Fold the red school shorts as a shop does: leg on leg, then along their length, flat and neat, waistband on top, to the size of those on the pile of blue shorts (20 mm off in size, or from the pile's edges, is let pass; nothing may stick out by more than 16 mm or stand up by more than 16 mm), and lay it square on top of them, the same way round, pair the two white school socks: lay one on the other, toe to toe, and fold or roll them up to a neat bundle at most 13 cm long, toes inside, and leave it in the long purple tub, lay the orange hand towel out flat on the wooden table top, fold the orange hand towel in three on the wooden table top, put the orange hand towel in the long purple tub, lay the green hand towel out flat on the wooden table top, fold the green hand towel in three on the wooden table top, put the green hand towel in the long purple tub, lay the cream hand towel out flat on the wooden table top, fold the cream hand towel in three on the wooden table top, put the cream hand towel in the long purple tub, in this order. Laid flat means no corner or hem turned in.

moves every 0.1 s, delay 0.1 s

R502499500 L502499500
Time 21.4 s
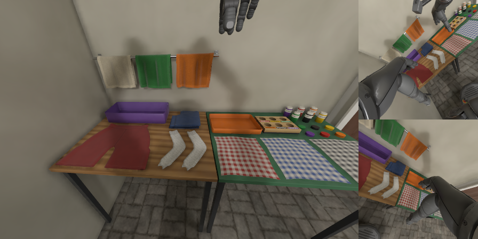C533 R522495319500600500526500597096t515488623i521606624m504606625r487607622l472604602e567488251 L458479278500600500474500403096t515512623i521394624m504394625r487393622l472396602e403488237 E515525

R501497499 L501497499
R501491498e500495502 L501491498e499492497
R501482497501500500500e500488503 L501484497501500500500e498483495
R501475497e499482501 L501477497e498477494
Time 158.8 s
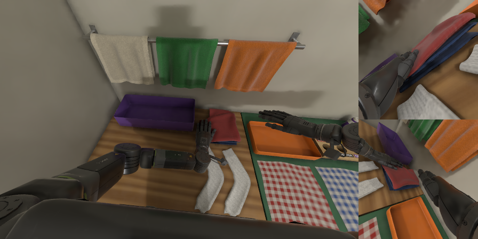C553 R607621322484597521441474576030t556604574i527643597m504654602r483645598l460623585e637549226 L538665340512587547480549415029t555396574i526356597m504347602r482355597l461379588e450614293 E505552

L499503499t501501501
L499503499499500501500
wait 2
Lt502501502
hold
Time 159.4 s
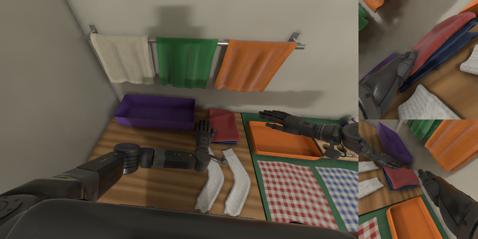C553 R607621322484597521441474576030t556604574i527643597m504654602r483645598l460623585e637549226 L538665340512588546480547414029t555396574i526356597m504347602r482355597l461379587e450614293 E505552

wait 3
Lt501502502
hold
hold
Lt502502502
L499502500
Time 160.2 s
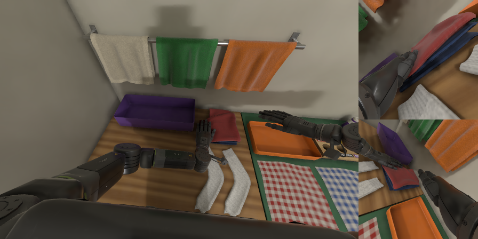C553 R607621322484597521441474576030t556604574i527643597m504654602r483645598l460623585e637549226 L538665339512588546480547414029t555396574i526356597m504347602r482355598l461379587e450614293 E505552

L499499500
L498495500
L498492500
L499489500501500501500e500495505
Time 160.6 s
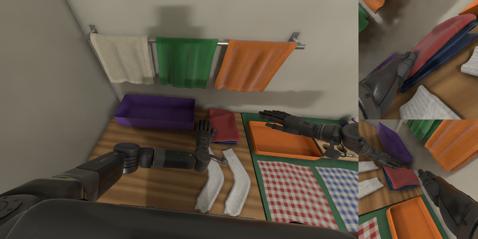C553 R607621322484597520441474576030t556604574i527643597m504654602r483645598l460623585e637549226 L538664339511588546480547414030t556397575i526356597m504347602r482355598l461378587e450614293 E505552

L499486500
L499484500501500500500t499499499
L498484499
L499484499
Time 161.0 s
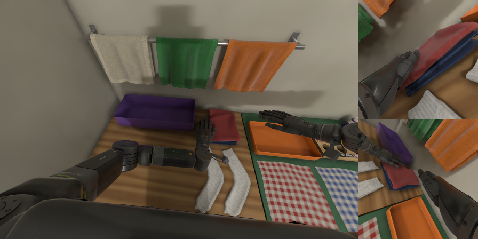C553 R607621322484597520441474576030t556604574i527643597m504654602r483645598l460623585e637549226 L537658339511588547480548415030t556397575i526356597m504347602r482355598l461378587e448612295 E505552

L498485499
L497485498
L493485496500501500500
L490485493e489496505
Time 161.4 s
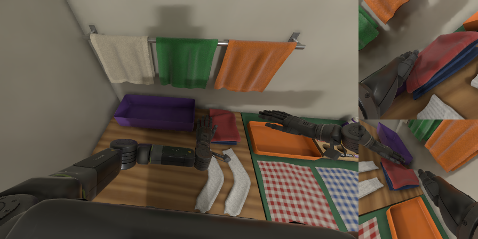C553 R607622322484597520441474576030t556604574i527643597m504654602r483645598l460623585e637549226 L536652338511588547479548415030t556397575i526356597m504347602r482355598l461378587e446611296 E505552

L486486489500502500500e485496504
L483486485499503500500l499498498e481497503
L479487482499503500500e477498501
L476488480498503500500e476498499
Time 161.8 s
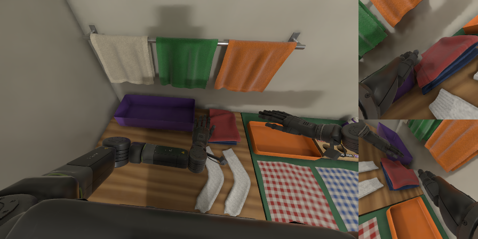C553 R607621322484597520441474576030t556604574i527643597m504654602r483645598l460623585e637549226 L530646332513588546476547415030t556397575i526356597m504347602r482356598l460377585e438610297 E505552

L475489478498504501500l500499499e474497498
L474490477498504501500e474497497
L475491477498504501500l500501501e474497496
L475492478498504501500e475497495
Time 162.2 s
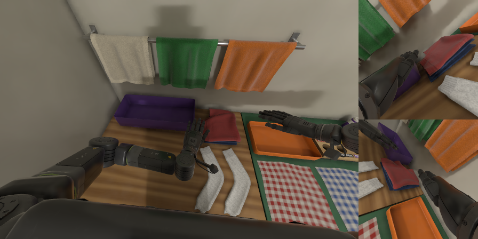C553 R607621322484597521441474576030t556604574i527643597m504654602r483645598l460623585e637549226 L521642324514589543472545415030t556397575i526356597m504347602r482356598l460376584e430609297 E505552

L476493479498504500500e476496495
L478495481498503500500e478496495
L480495484499503501500
L483496486499502501500
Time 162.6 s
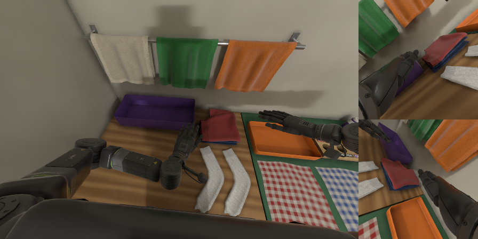C553 R607621322484597520441474576030t556604574i527643597m504654602r483645598l460623585e637549226 L512640316516590540467543416030t556397575i526356597m504347602r482356598l460377586e419607294 E505552

L490498492
hold
hold
hold
hold
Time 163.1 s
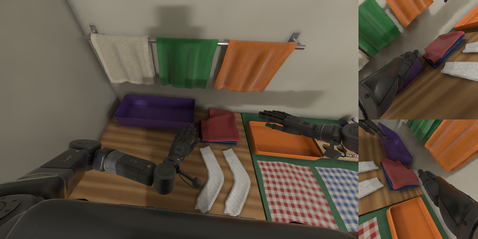C553 R607622322484597520441474576030t556604574i527643597m504654602r483645598l460623585e637549226 L508639313516591539466542416030t556397575i526356597m504347602r482356598l460377586e415607293 E505552

hold
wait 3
Re500496502 Le501500501
hold
hold
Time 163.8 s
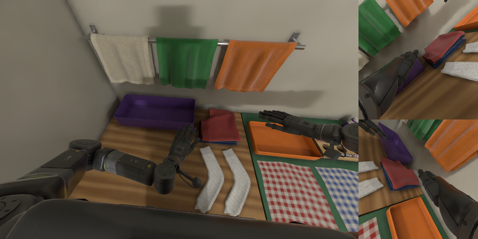C553 R607621322484596521441474576030t556604574i527643597m504654602r483645598l460623585e637549226 L508639313516591539466542416030t556397575i526356597m504347602r482356598l460377586e415607293 E505552

Re500495502 Le502500500
hold
Re500493503
hold
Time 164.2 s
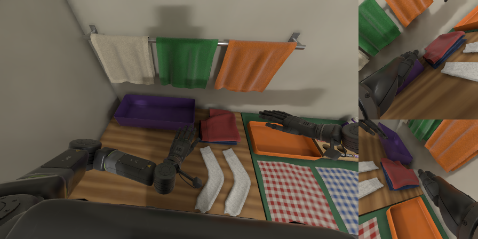C553 R607622322484597520441474576030t556604574i527643597m504654602r483645598l460623585e637547227 L508639313516591539466542416030t556397575i526356597m504347602r482356598l460377586e415607293 E505552

R497502501500502500500e500496503
R492504503501504501500e500500502
R488507504502506501500e500504503
R487507506503507501500
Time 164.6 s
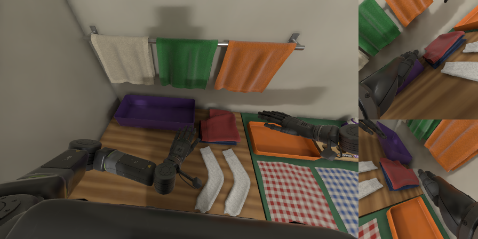C553 R605623322484596522444473578030t556604574i527643597m504654602r483645597l460623585e637546228 L508639313516591539466542416030t556397575i526356597m504347602r482356598l460377586e415607293 E505552

R486510506503508502500
R485511507503509502500
R486510506503508501500
R490507505503506501500
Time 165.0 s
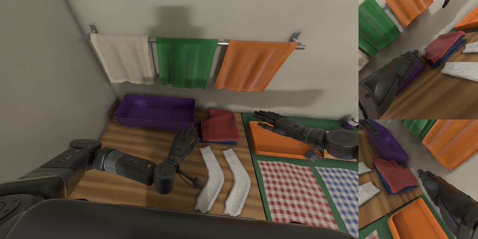C553 R601627325484595527453469583030t556604574i527643597m504654602r483645597l460623585e637550228 L508639313516591539466542416030t556397575i526356597m504347602r482356598l460377586e415607293 E505552

R492505504502505501500
R493505504501505500500
R492504505502505500500
R490505505502504501500
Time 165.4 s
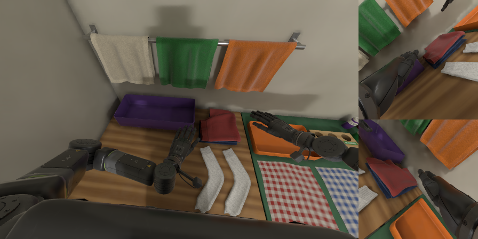C553 R598629326485594531460466585030t556604574i527643597m504654602r483645597l460623585e637556227 L508639313516591539466542416030t556397575i526356597m504347602r482356598l460377586e415607293 E505552

R489506505501504501500e497523498
R490507505501505500500e496526496
R492506505502506500500e494530493
R491507506503507500500e491537490
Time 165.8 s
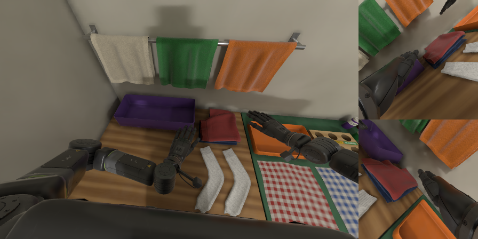C553 R593633329486593534466463587030t556604574i527643597m504654602r483645597l460623585e636567226 L509639313516591539466542416030t556397575i526356597m504347602r482356598l460377586e415607293 E505552

R489511509503508500500e483553488
R486515512503510500500e474566488
R485517513503512501500e466569490
R486517514503512501500e462563494
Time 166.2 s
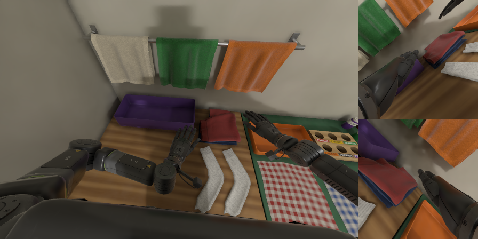C552 R589638333490591539477459589030t556604574i527643597m504654602r483645597l460623585e626591222 L509639313516591539466542416030t556397575i526356597m504347602r482356598l460377586e415607293 E505552

R486517515503511500500e459556499
R487517517503511499500
R487518519503511500500
R488518521502511500500
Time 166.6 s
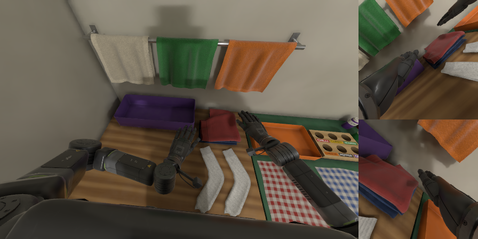C553 R585644339496590544491456589030t556604574i527643597m504654602r483645597l460623585e613608222 L509639313516591539466542416030t556397575i526356597m504347602r482356598l460377586e415607293 E505552

R490517521502510500500
R491517520502509499500
R494517514501507499500
R496515508
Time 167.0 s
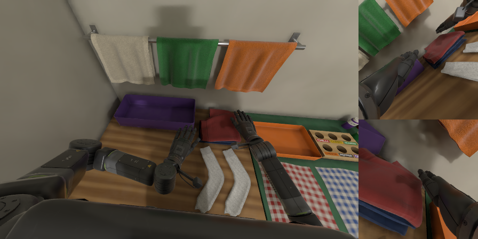C553 R581652347502589546504454588030t556604574i527643597m504654602r483645597l460623585e596622227 L509639313516591539466542416030t556397575i526356597m504347602r482356598l460377586e416607293 E505552

R498514503500502500500
R499513501
R500513500
R500511500
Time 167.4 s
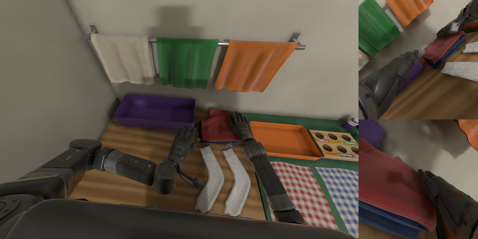C553 R580659349504589546507453588030t556604574i527643597m504654602r483645597l460623585e589626228 L509639313516591539466542416030t556397575i526356597m504347602r482356598l460377586e416607293 E505552

R500510500
R499509500
R499508500
R499507500
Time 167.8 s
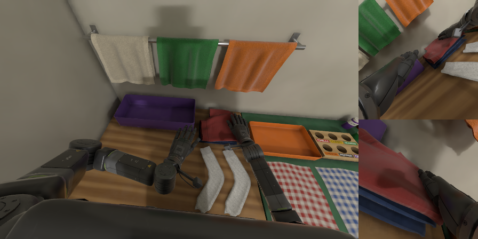C553 R580663349504588546507453588030t556604574i527643597m504654602r483645597l460623585e587627228 L509639313516591539466542416030t556397575i526356597m504347602r482356598l460377586e416607293 E505552

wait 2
R500502500m501499501
hold
R500503500m501498502
R499504500
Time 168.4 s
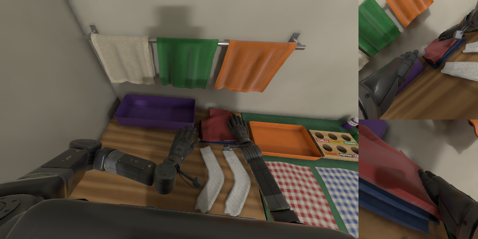C552 R580664349504588547507453588030t556604574i527644596m504654601r483645597l460623585e587627228 L509639313516591539466542416030t556397575i526356597m504347602r482356598l460377586e416607293 E505552

R499504500
R500504500
Ri500499501
hold
hold
Rm501498502
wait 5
Ri500499501
Rm501499501
hold
hold
